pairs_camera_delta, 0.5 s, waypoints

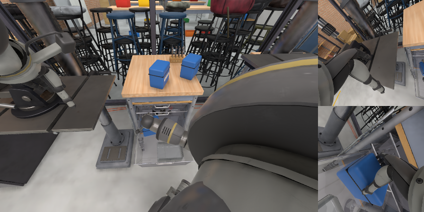R -73 129 741, 21 60 77, -44 -65 62, 81, tips 6 1 105, 18 110 89, 2 100 101, -13 96 98, -26 105 70. L -247 -30 280, 3 61 79, 70 55 -45, 81, tips 13 10 103, 18 -89 104, 3 -90 105, -11 -90 102, -24 -88 86. Head -48 47. Camera 1259, 0 -68 -73

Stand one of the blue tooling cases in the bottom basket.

R: position x=+3 y=+74 z=+107 rotation rx=-2.1 ry=+9.1 rz=+8.5 grip=-4 thumb thumb_x=-3 thumb_y=+31 thumb_z=+0 index index_x=+0 index_y=+1 index_z=+0 middle middle_x=+1 middle_y=-21 middle_z=+4 ring ring_x=+2 ring_y=-22 ring_z=+4 little little_x=+0 little_y=+1 little_z=-1 | L: position x=+0 y=+0 z=+0 | head pan=+0.1 tilt=+0.2
